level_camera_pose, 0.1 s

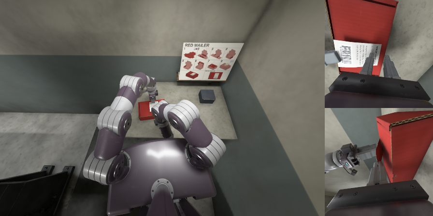R -63 759 421, -43 9 90, 1 100 -10, 0. L -86 756 530, -1 100 4, -13 -4 99, 30. Base. Camera 858, -1 86 51, 100 1 0
R484690355457509590501600490000 L479689382499600504487496599030 B500500500

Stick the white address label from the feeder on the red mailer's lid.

R484692355457509590501599490000 L479692383500600504487496599030
